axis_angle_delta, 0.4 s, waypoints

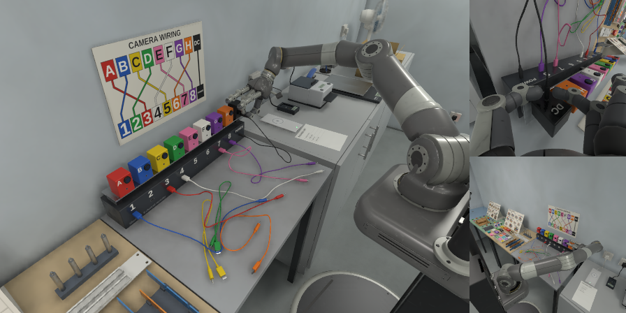R 747 -3 996, -2 70 -71, -17 70 70, 16, tips 0 -21 158, 30 118 162, 0 18 160, -30 117 164. Base. Camera 1 725 1558, 59 -54 -60, -67 -75 1

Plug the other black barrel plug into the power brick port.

position: -1.7 0.1 -0.1; rotation: 0.92 -0.09 -0.38 5.6; gripper: 1.6; thumb: 0.0 0.0 0.0; index: 0.0 0.6 -0.4; middle: 0.0 0.0 0.0; ring: 0.0 0.7 -0.6
